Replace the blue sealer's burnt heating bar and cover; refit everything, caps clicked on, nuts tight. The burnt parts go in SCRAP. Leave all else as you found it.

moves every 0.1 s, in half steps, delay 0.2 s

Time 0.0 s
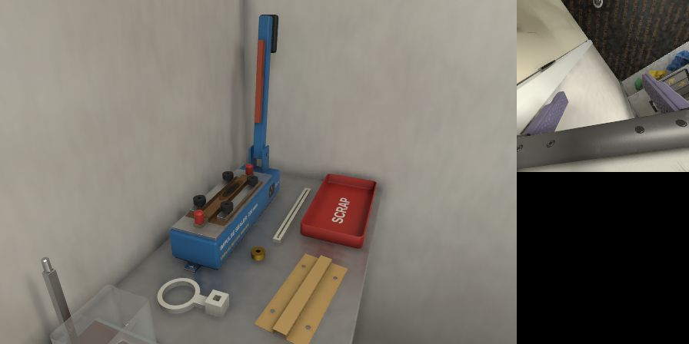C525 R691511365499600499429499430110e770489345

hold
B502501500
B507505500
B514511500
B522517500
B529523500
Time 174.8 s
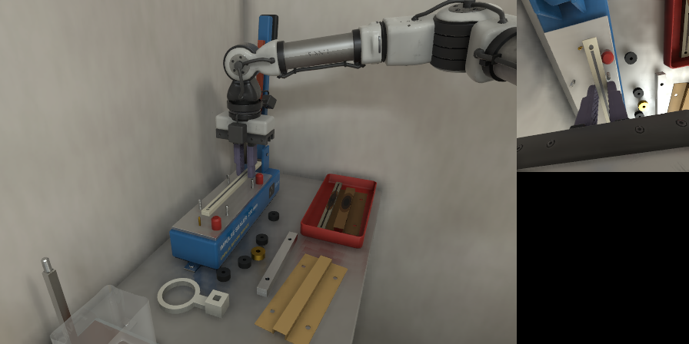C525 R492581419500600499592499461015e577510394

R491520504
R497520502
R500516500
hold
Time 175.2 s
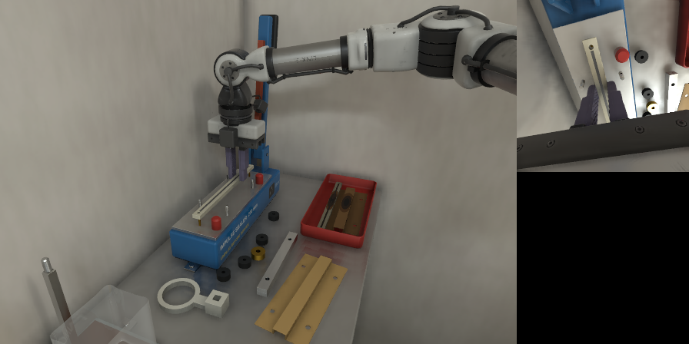C525 R489585420500600499592499461015e574512393

hold
hold
hold
R500506500
R500510500
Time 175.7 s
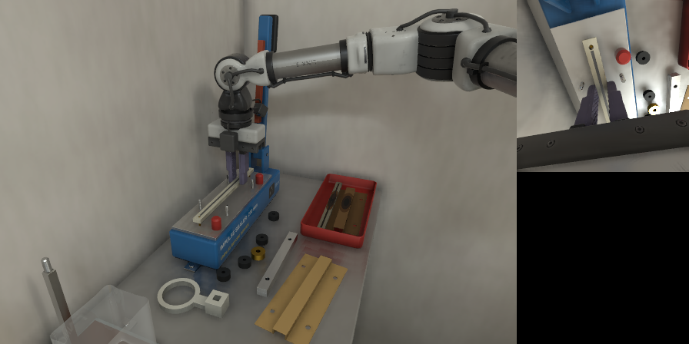C525 R489586420500600499592499461015e574512393

R500516500
R500514500
hold
R500502500
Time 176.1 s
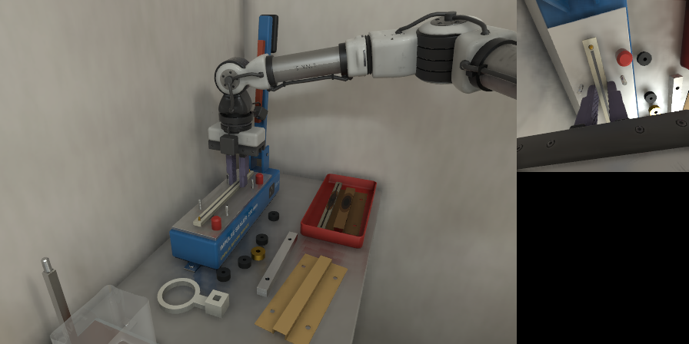C525 R489589420500600499592499461015e574514394

hold
hold
R500500500500500500510
R500500500500500500508
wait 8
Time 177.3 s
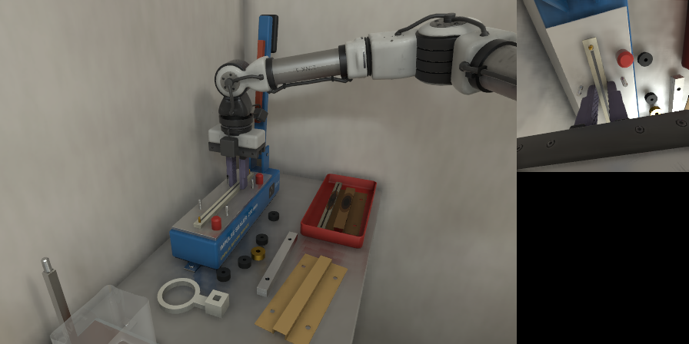C525 R489589420500600499592499461023e574514394

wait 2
R500484500
R503466500500504500500
R511444505500522500500
R524438510500542500500
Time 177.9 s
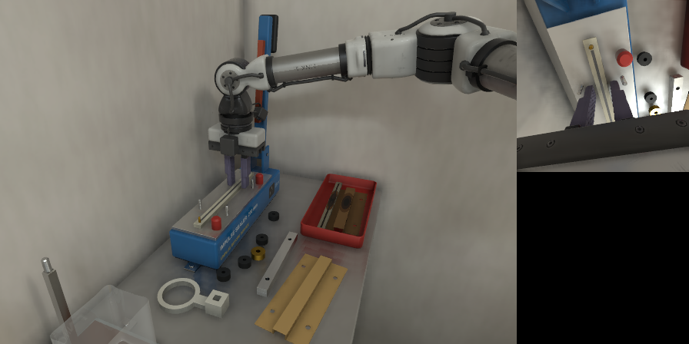C525 R489586420500600499592499460023e574512393

R544454520500556500500
R559484527500558500500
R549514524500546500500
R527526513500530500500
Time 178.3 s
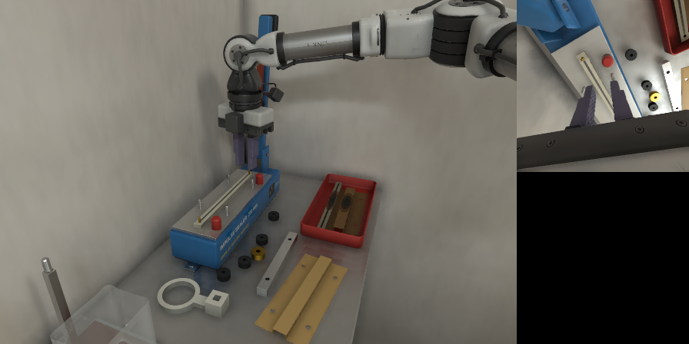C525 R497577423500600500573500432023e581506393

R508522504500514500500
hold
hold
hold
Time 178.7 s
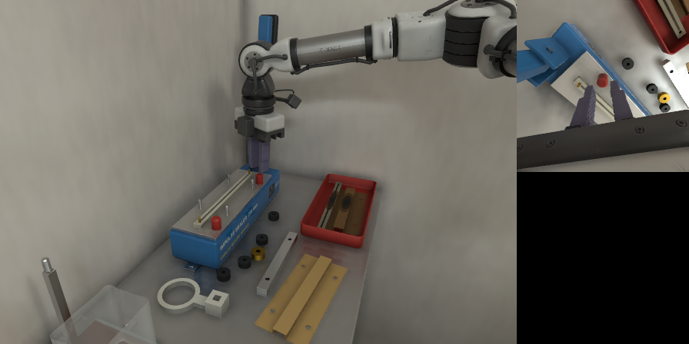C525 R500581425500600500563500422023e584507394

R500514500
R500530500
R502534499
R500526500
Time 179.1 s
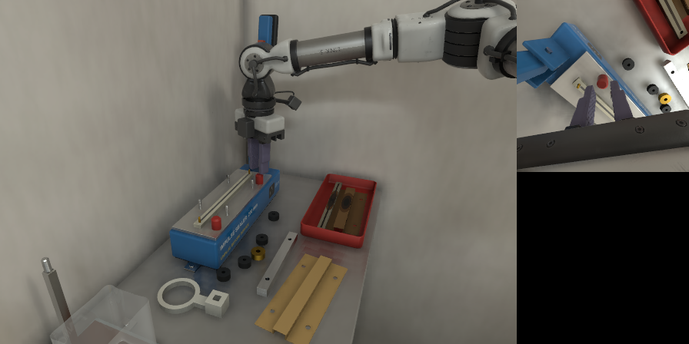C525 R501584425500600500563500422023e584508394

R500516500
hold
hold
R500498500500500500485
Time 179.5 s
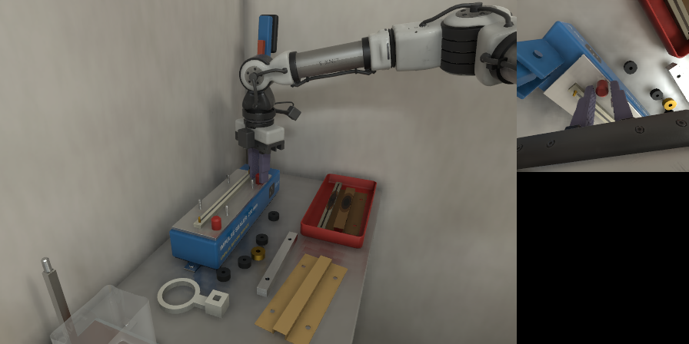C525 R501587425500600500563500422023e583510394

hold
hold
hold
hold
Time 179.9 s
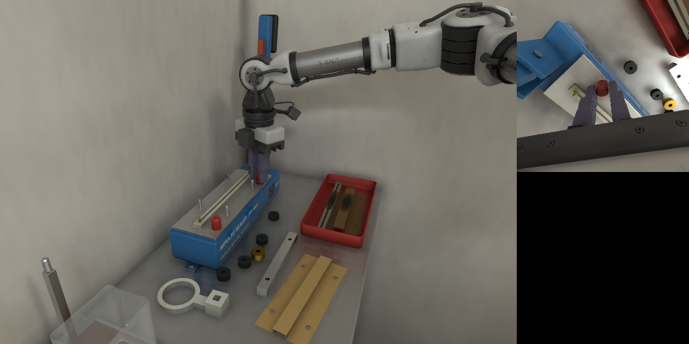C525 R501587425500600500563500422017e583510394

hold
R500490500
R500480500
R498462504
R493452510
R478458528
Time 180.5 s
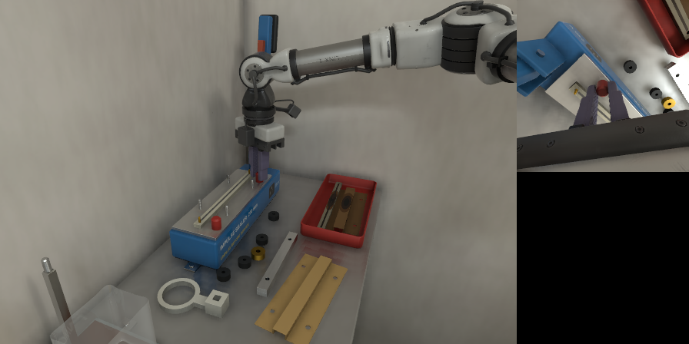C525 R501585425500600500563500422017e583508394

R469480542
R471506538
R481518526
R493514510
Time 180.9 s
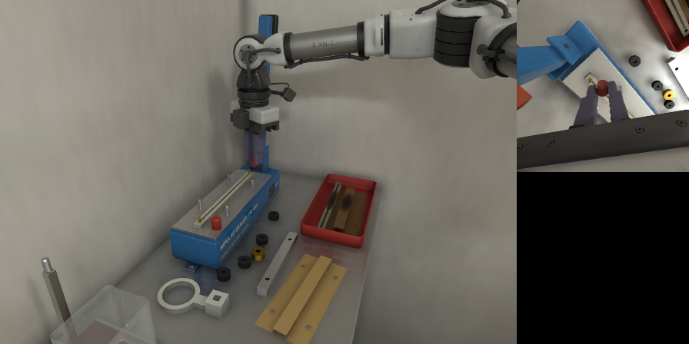C525 R496578431500600499563499422017e576508393

hold
R500502500
hold
hold
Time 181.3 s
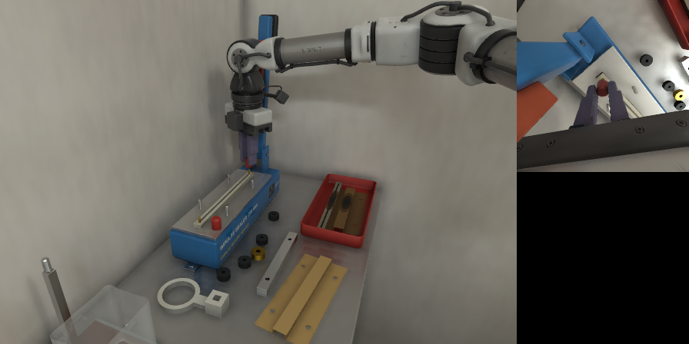C525 R495580433500600500563499422017e574510393

hold
R500504500
R500510500
R500518500
R500518500
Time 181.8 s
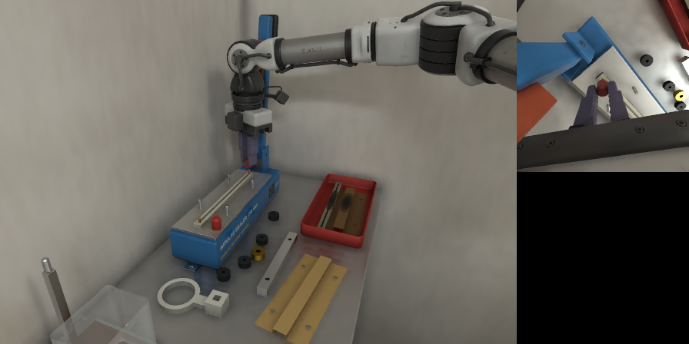C525 R495581433500600500563499422017e574510393

R500512500
hold
R500502500
hold
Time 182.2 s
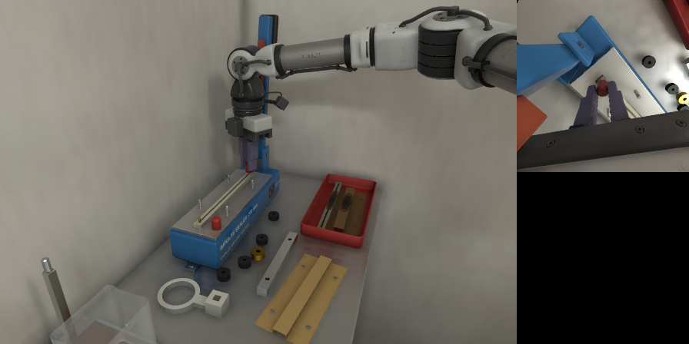C525 R495584433500600500563500422017e574512393

hold
R500506500
R500512500
R500518500
R500520500
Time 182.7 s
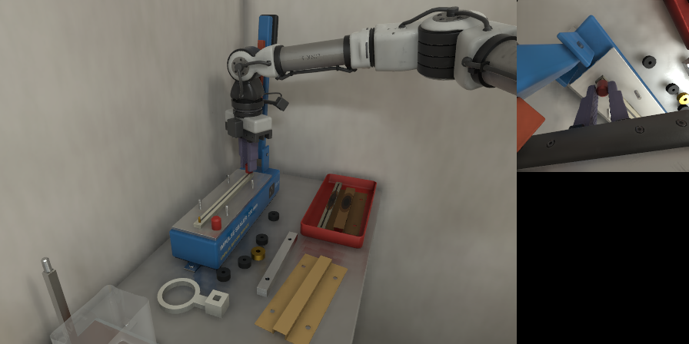C525 R495585433500600500563499422017e574512393

R500526500
R500532500
R500534500
hold
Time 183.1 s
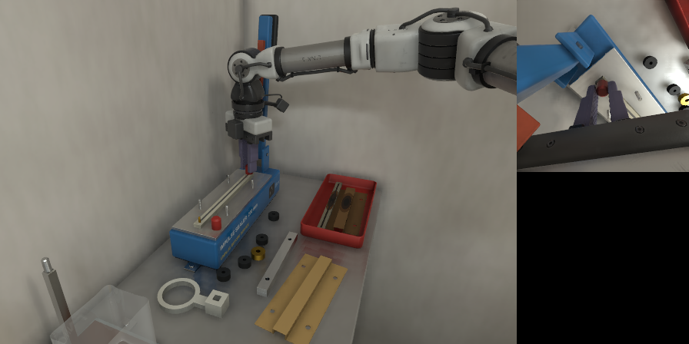C525 R495585433500600500563500422017e574512394

hold
R500522500
R500514500
R500504500
R500496500
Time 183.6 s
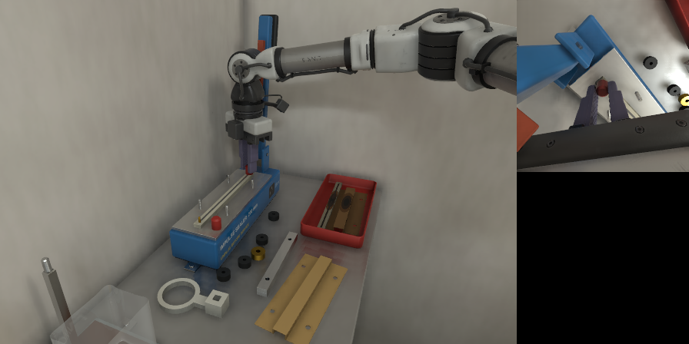C525 R495585433500600500563500422017e574512394

hold
R499494498
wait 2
R500494500500500500510
R500494500500500500507
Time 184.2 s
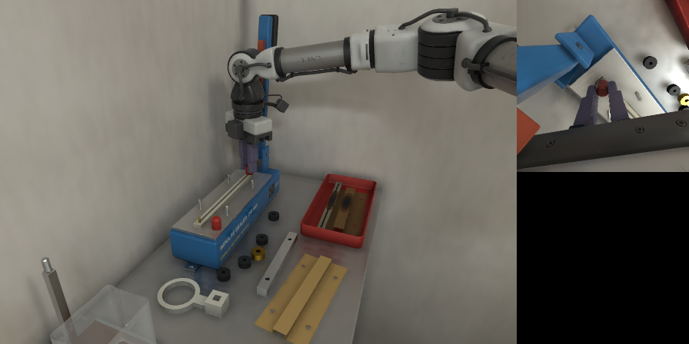C525 R495585433500600500563500422017e574512394

hold
hold
R502502499
hold
hold
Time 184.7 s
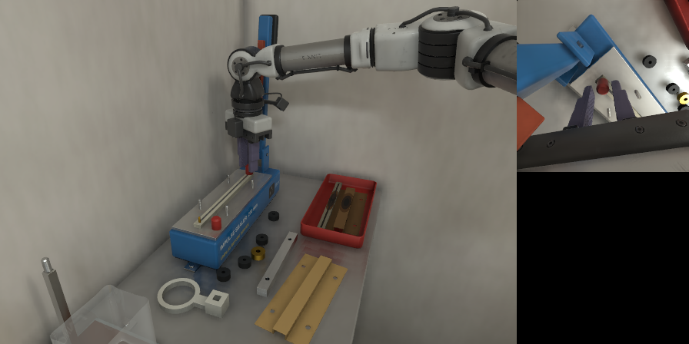C525 R495584433500600500563500422024e574512393

hold
R499480498500498500500
R498460494500496500500
R491448467500488500500
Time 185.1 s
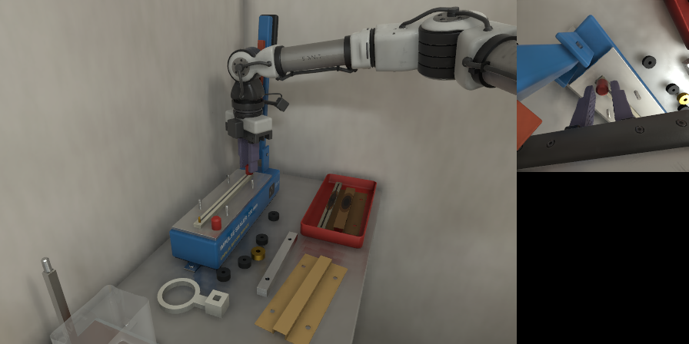C525 R495584433500600499563500422024e574511393

R485454434500480500500
R477472406499476498500
R473486394499474498500
R471496388500474500500
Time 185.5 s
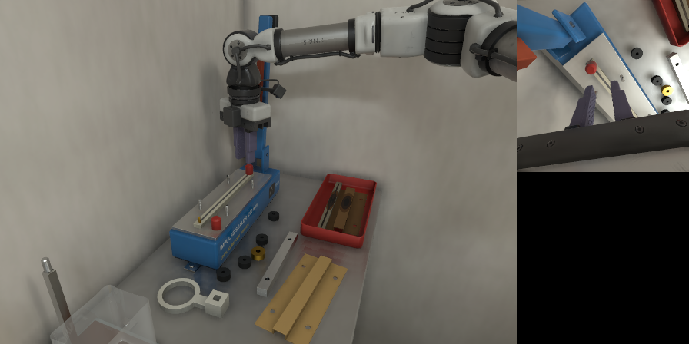C525 R492575422500600500572500430024e576505393

R472498389498474501500
R472498389498474501500
R471500391499472498500
R473508397500474500500e472502495
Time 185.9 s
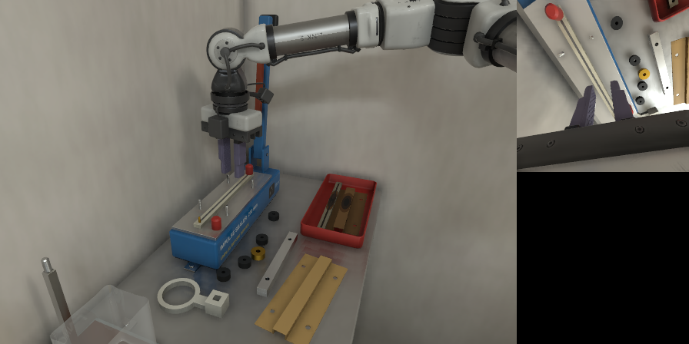C525 R486574400500600499583500445024e575502392

R477522410500476500500
R485534442498484501500
R492538471497490500500
R499526491
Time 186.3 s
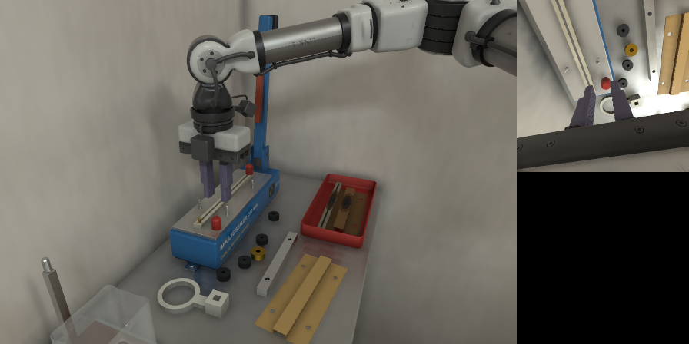C525 R481577382500600500591500459024e570503391

R500510497500498500500
hold
hold
hold
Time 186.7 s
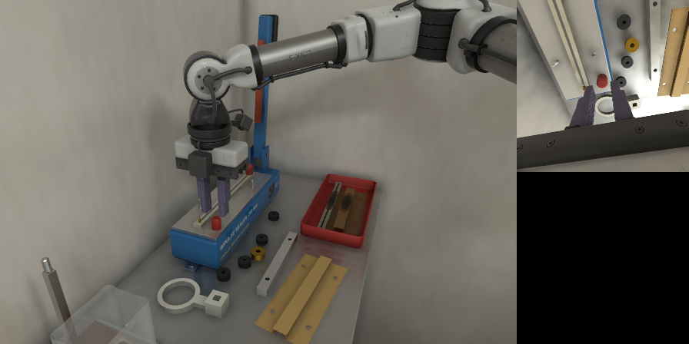C525 R481580380500600499592500461024e569504391

hold
hold
R500500503
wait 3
R500516500
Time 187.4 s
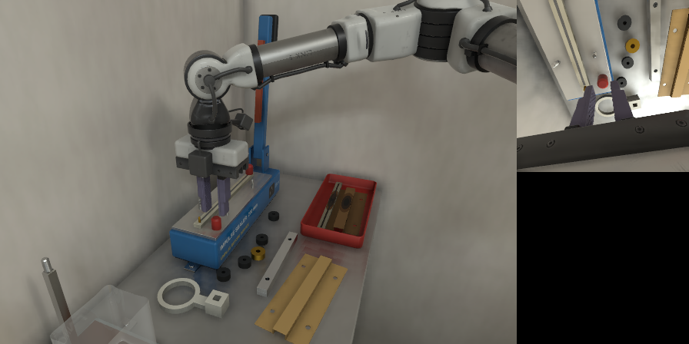C525 R481581381500600499592500461024e569504391

R499530498
R499536498
R500528500
R500516500
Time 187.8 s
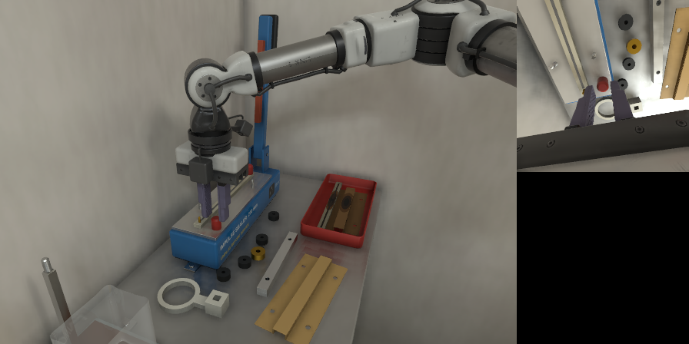C525 R481585381500600499592500461024e568507391

hold
R500500500
R500500500500500500485
hold
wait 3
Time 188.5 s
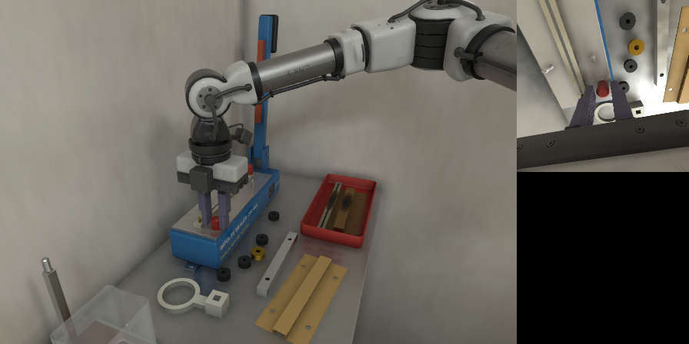C525 R481587381500600499592500461024e568508391

hold
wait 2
R500490500
R500480500
R498464501
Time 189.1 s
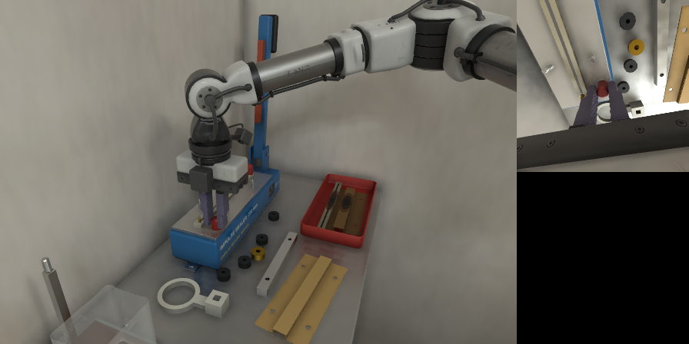C525 R481587381500600499592500461017e568507391

R491456501
R473460507
R458476510
R461500508
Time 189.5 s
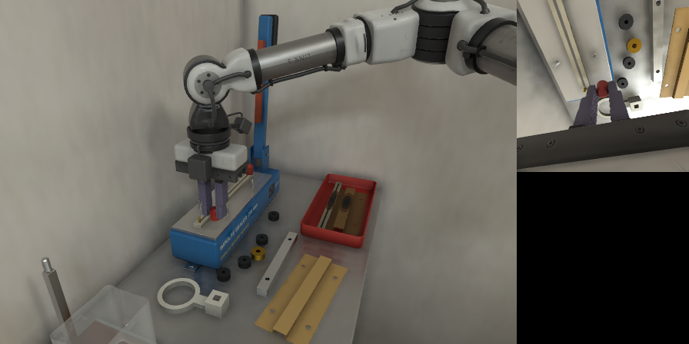C525 R480580381500600499592500461017e567504390

R476516505
R491516504
hold
hold
